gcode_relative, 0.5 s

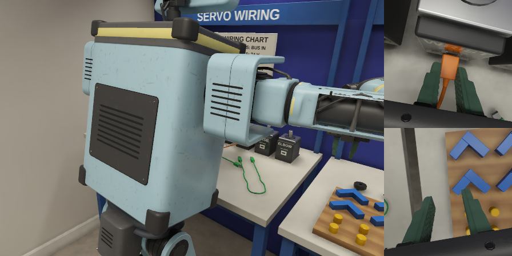R 393 -405 222, 30 5 -95, 14 -99 -1, 36. L 618 82 56, 47 0 -88, 0 -100 0, 20. Base. Camera -494 -508 566, 73 60 -34, 64 -77 2

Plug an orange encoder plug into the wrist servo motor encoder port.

T2 G91 G1 X-2.4 Y-0.2 Z0.2 A0.0 B0.0 C0.0 S0.0
